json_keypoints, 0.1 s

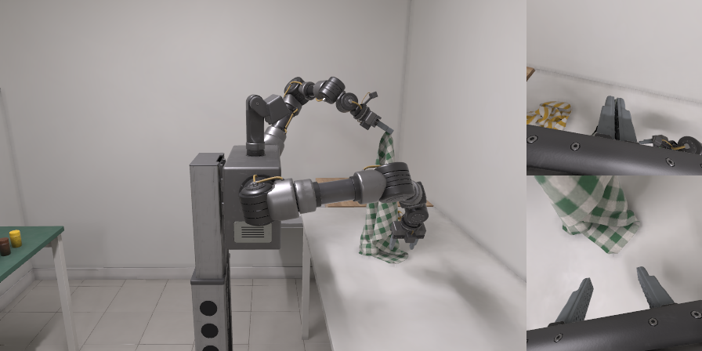R 594 70 951, -1 48 -88, 100 1 -1, 65. L 579 280 1356, 85 0 -53, 0 -100 0, 2. Base. Camera 104 -1325 1609, -2 96 -26, 100 2 -1
{"right": {"points": [595.4, 12.4, 1056.2, 552.0, 70.0, 951.3, 636.7, 70.7, 950.9]}, "left": {"points": [477.2, 279.6, 1420.3, 578.7, 268.7, 1356.2, 578.7, 290.9, 1356.3]}, "base": [0.0, 0.0, 0.000]}

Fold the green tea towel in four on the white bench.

{"right": {"points": [594.8, 46.2, 1019.3, 552.3, 109.8, 917.6, 637.0, 109.8, 917.5]}, "left": {"points": [477.0, 279.3, 1420.5, 578.5, 266.6, 1356.5, 578.5, 292.2, 1356.5]}}
